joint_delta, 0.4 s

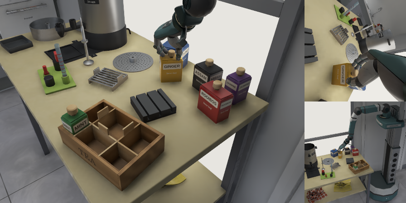R joints 3 86 84 -32 -33, 627 -36 104, 14 -33 -93, 92 38 0, 39, tips 16 20 124, 24 74 125, 6 73 125. Torso joints 935. Camera 37 368 473, 68 -39 -62, -50 -87 -1

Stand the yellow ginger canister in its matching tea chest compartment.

R516498466564622499t500500500i500500500m500500500
